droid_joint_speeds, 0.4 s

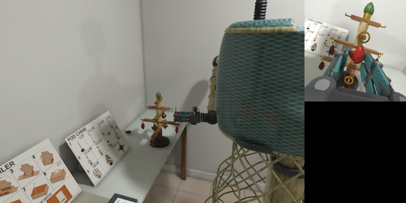R joints 68 65 41 134 -65 86 123, 484 -265 221, 99 16 -5, 16 -99 -1, 38. Torso joints 813. Base. Camera 49 1016 803, 41 -85 -33, -91 -42 -4

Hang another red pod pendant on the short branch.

[0.05, -0.08, 0.05, -0.10, 0.06, -0.03, 0.04, 0.68, 0.000, 0.000, 0.000, 0.000]
